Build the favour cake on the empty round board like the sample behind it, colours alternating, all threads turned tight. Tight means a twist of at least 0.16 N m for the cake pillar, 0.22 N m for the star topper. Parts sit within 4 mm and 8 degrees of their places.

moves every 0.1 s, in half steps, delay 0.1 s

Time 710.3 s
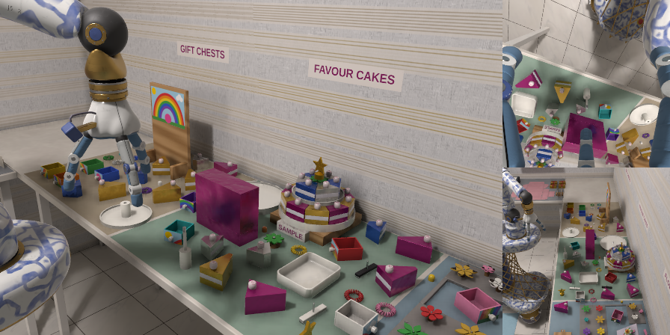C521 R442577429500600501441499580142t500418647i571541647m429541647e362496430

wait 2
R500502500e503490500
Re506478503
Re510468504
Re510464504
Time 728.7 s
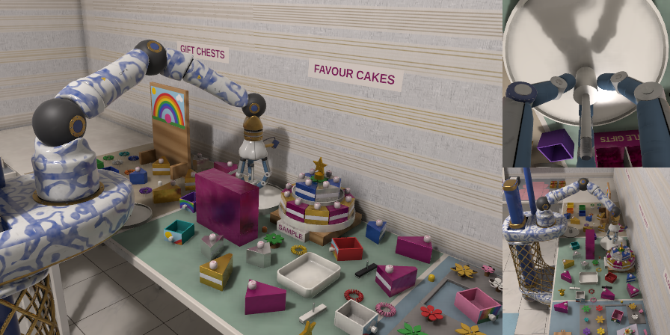C521 R504639574501600500523500403030t500477647i520512646m480511646e431540562

R500500500500382500500i502501500m498501500
R500498500500382500500
R500498500500382500500e514482483
R500498500500384503500
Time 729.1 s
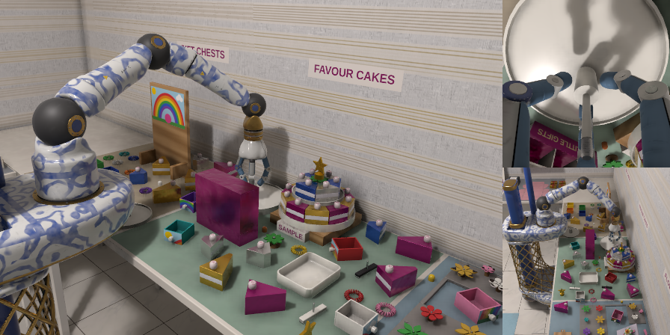C521 R504638574501600500589499454037t500473647i523513646m477513646e434536558

R500500500500384503500
R501498501500382500500
R499498501500384500500e514484480
R499498501500386500500
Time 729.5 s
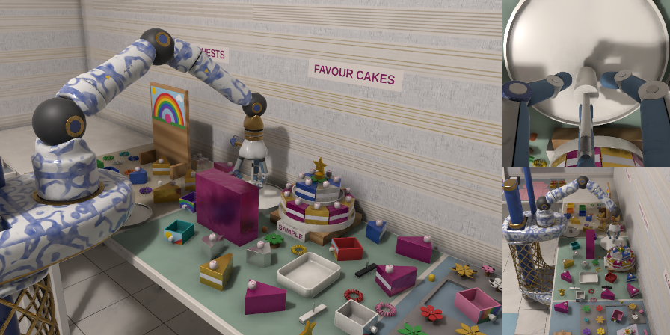C521 R504638574500600500593500536038t500473647i523513646m477513646e438532554

R500498500501382501500
R501498499500382500500
R500498500500382500500e516490477
R499500501500382500500
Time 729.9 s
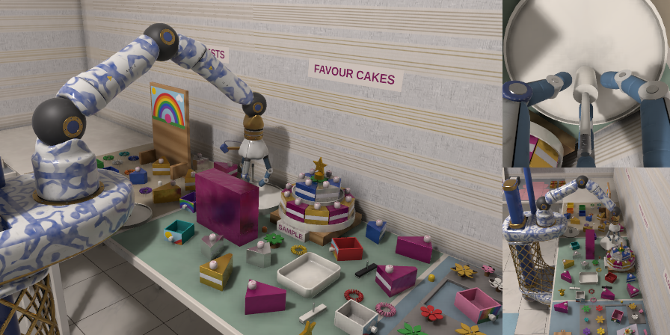C521 R504638574500600500526500597038t500473647i523513646m477513646e442528547

R501500501500384500500t500502500i498499500m502499500
R500500500500386500500t500503499i497499499m503499499
R500500500500384500500t500507497i492496497m508496497
R500500500500382500500t500501500i500500501m501500500e519494477
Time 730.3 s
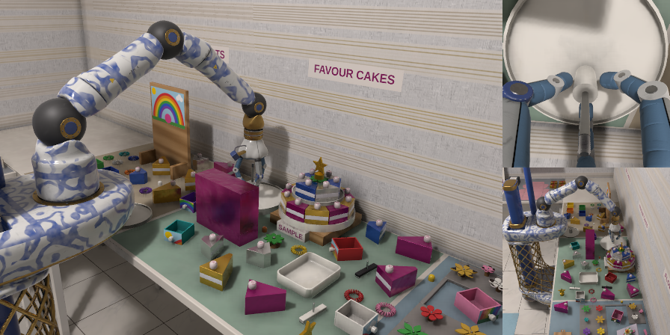C521 R504638574500600500454500589035t500475646i522513646m478513646e446527543

R500500500500386500500t500504499i496498499m504497499
R499500501500404500500t500507497i491495496m509495496
R500498500500428500500t500508497
R500498500500460500500t500510496i488492494m511494495
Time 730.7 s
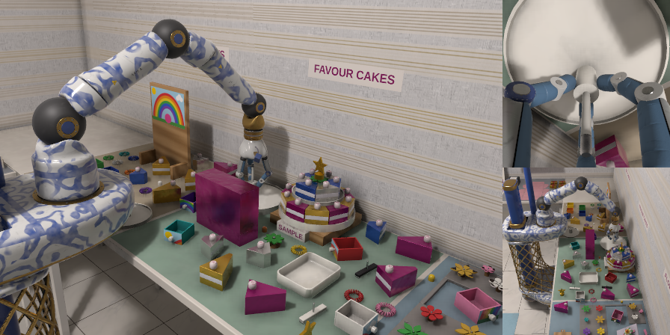C521 R504639574500600500405500530025t500479645i518511645m484509644e449526538

R501498501500490500500t500508498i491493496m508495497
R500498500500524500500t500506498i494494497m505497498
R500498500500552500500i493493496m506496497
R500500500500584500500i493494497m505496498
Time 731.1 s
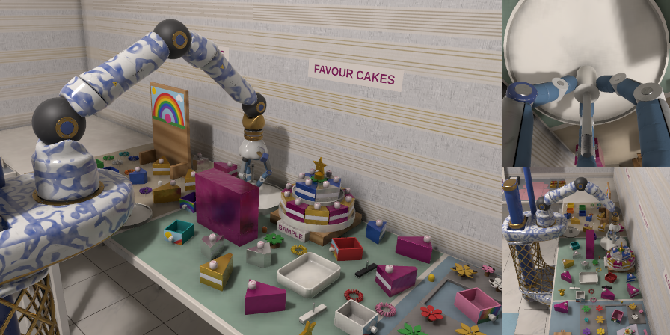C521 R504638574500600500402500519023t500480645i518511645m485510644e450526537

R500500500500606500500i492495496m505495497e478506529
R499500499500614500500t500508497i490494495m507494496
R499500499500616500500t500509496i488493494m508493495
R499500499500616500500t500510496m509493495
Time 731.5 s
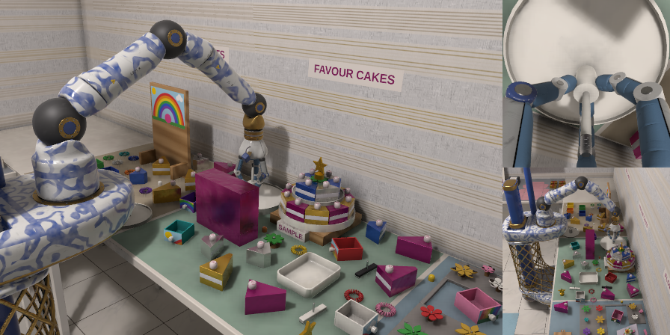C521 R504638574500600500437500578023t500479645i518510645m485509644e446527542

R499500499500618500500
R499500499500616500500
R497500500499618501500e477514530
R497500500500616500500
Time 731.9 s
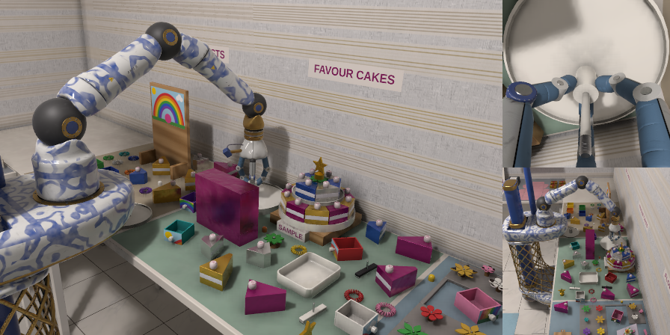C521 R504638574500600500526500596023t500480645i517510645m484509644e442529549

R497500500500618500500
R497500500500616500500
R499500501500616500500e481520526
R499500501500616500500
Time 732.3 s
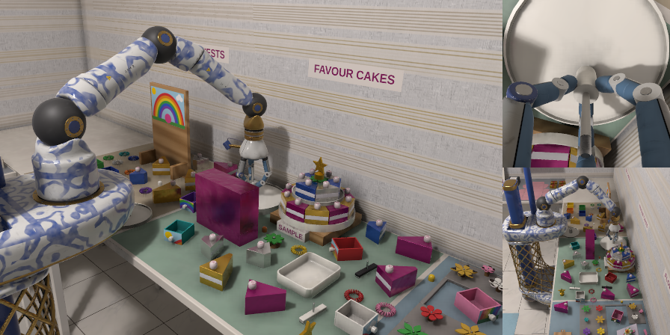C521 R504638574500600500590500544023t500480645i516511645m484509644e438533554

R499500501500616500500
R499500501500618500500
R499500501500618500500i491491494m511493494
R499502501500616500500e481522523
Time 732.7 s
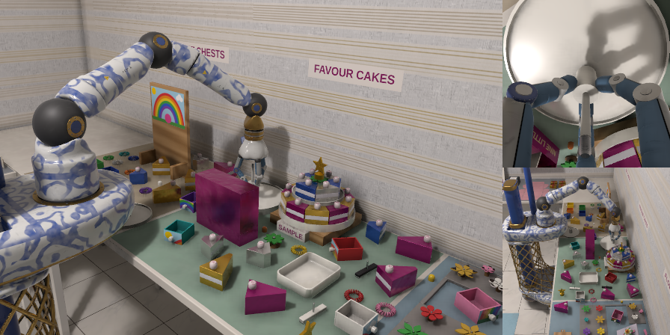C521 R504638573500600500596500472023t500480645i516511645m484509645e435536557

R499500501499616499500
R500500503499616499500
R500500503500616500500
R501500501501618499500
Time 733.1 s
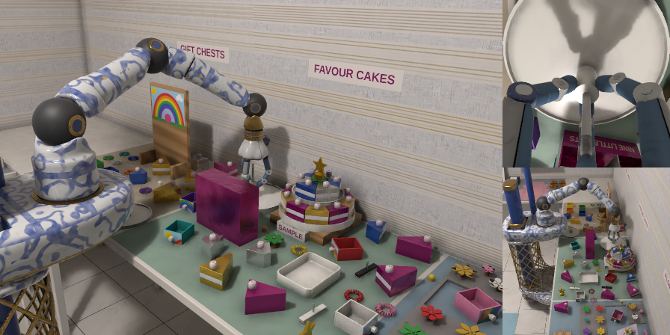C521 R504638574500600500543500410023t500480645i517510645m485510644e432540561

R501500501499614499500e485524516
R501500501499596499500
R501500501500572500500
R501500499500540500500i489492495m509491495
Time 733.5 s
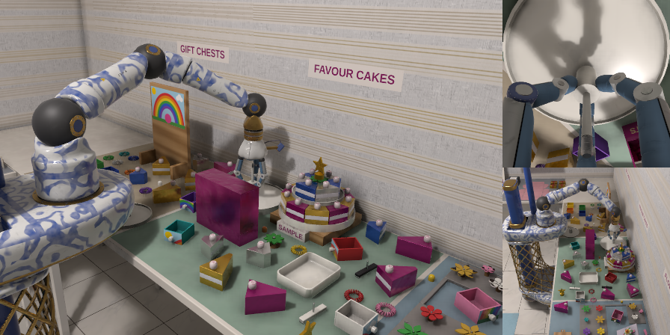C521 R504638574500600500461500408023t500481645i518510645m485510644e429544565

hold
hold
R501500499500500500500
hold
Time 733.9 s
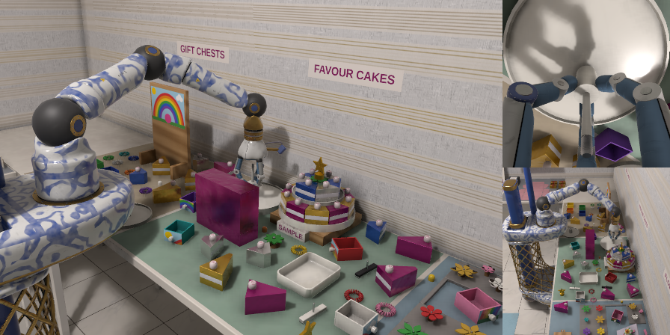C521 R504638574500600500450500413023t500480645i517510645m484509645e429545565

Rt500507497i492494496m507494496
Rt500502499i497498499m503498499
R503498500500496500500t500499500i501500500m499500500
R501498501500474500500t500499500i501501500m499501500
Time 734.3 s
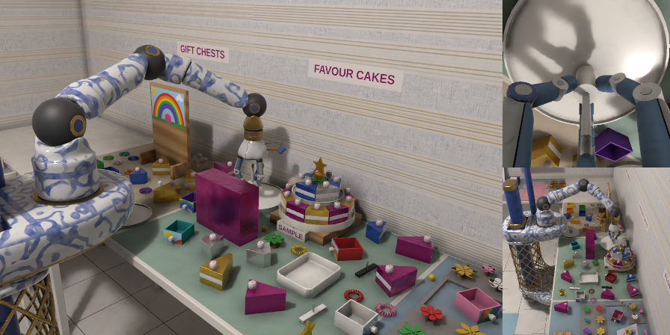C521 R504638574500600500450500413024t500479645i517511645m484510645e429545565

R500500500500446500500t500498500i502501500m499501500
R500500500500416500500t500498500i502501500m499501500e506490494
R500500500500396500500t500498500
R500500500500388500500i501500500
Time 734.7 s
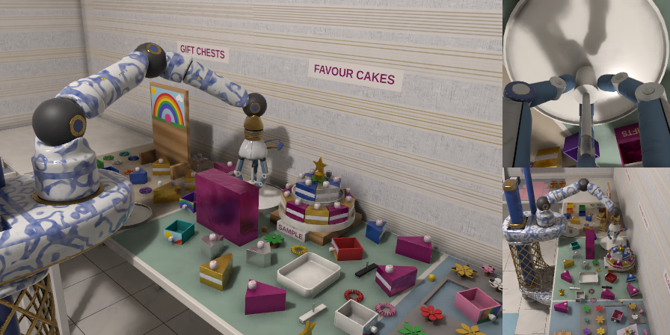C521 R504638574500600500493500400029t500477646i519512645m481511645e430543564

R500500500500384500500
R500498500500384500500e511482486
R500498500501382501500t500498500i502501500m498501500
R500500500501384501500m497501500
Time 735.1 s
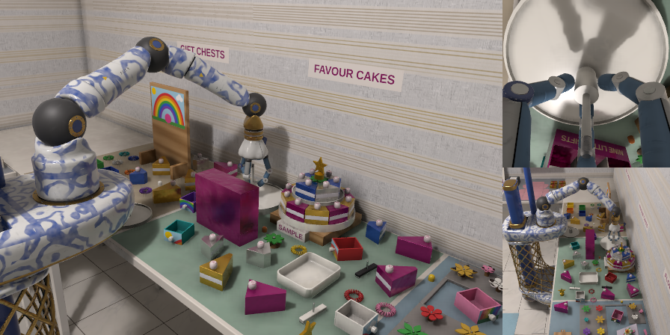C521 R504638574500600500577500436031t500476646i520512645m481512645e433538560

R500500500500382500500t500498501i502501501m497501501
R499498501500382500500m497501501e512482484
R500498500500384500500t500499501i502500501m498501501
R500498500500384500500t500499500
